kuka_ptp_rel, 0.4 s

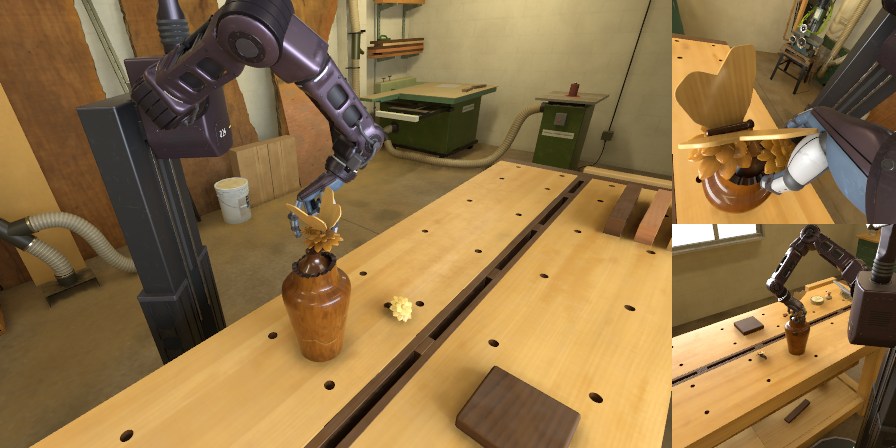R joints -58 144 24 106 128 -77 -130, 353 -280 269, 0 -31 -95, -99 13 -5, 56, tips 12 4 104, 20 72 106, 6 73 106, -9 36 47, -18 35 43. Torso joints 930. Camera 413 -886 607, -3 88 -47, 100 1 -4

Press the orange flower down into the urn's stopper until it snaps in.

GRIP(71.8)
SET_thumb({thumb_x -0.1, thumb_y -5.1, thumb_z 0.1})
SET_index({index_x 0.1, index_y 7.0, index_z 0.0})
SET_middle({middle_x 0.0, middle_y 6.4, middle_z 0.0})
SET_ring({ring_x 0.7, ring_y -2.8, ring_z 4.2})
SET_little({little_x 0.1, little_y -1.7, little_z 4.0})
